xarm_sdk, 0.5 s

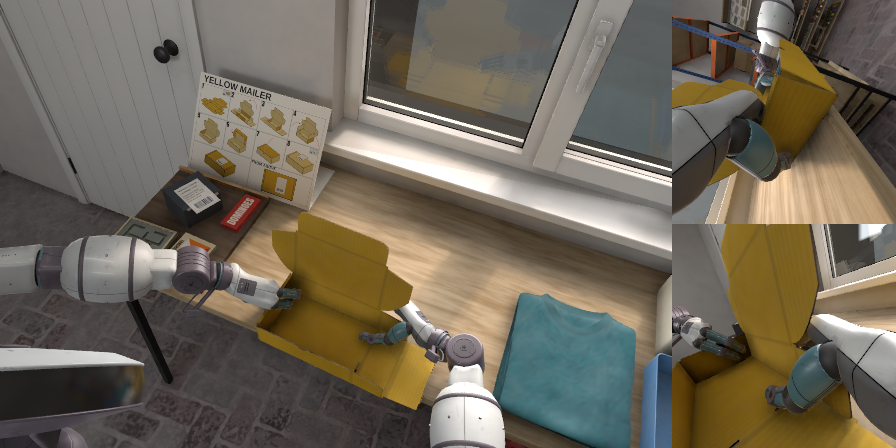R 754 -128 782, -27 79 -55, 81 49 33, 45, tips 31 27 152, 30 95 155, 6 91 155. L 727 87 790, 62 -20 -76, 2 97 -24, 5, tips 21 -48 150, 30 -71 153, 6 -75 153. Base. Camera 101 -324 1895, 61 27 -75, 43 -90 3
right.set_servo_cartesian([753.9, -128.2, 781.9, 149.2, -50.4, 146.2])
right.set_gripper_position(323)
right.move_thumb(31.3, 27.3, 152.4)
right.move_index(29.5, 94.9, 154.6)
right.move_middle(5.6, 90.9, 154.6)
left.set_servo_cartesian([726.7, 86.6, 790.3, -162.8, 37.5, -170.5])
left.set_gripper_position(36)
left.move_thumb(21.4, -47.9, 150.4)
left.move_index(29.6, -71.4, 152.8)
left.move_middle(5.8, -75.4, 152.6)
base.move(0.0, 0.0, 0.0)

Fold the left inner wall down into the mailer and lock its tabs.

right.set_servo_cartesian([753.5, -128.6, 777.2, 148.9, -49.9, 146.5])
right.set_gripper_position(357)
right.move_thumb(21.5, 22.1, 153.0)
right.move_index(29.9, 93.9, 154.3)
right.move_middle(5.6, 90.5, 154.6)
left.set_servo_cartesian([728.2, 81.7, 787.6, -181.0, 38.3, -181.4])
left.set_gripper_position(2)
left.move_thumb(22.8, -51.6, 149.8)
left.move_index(29.4, -69.2, 152.8)
left.move_middle(5.6, -72.0, 152.4)
base.move(0.1, 0.0, 0.0)
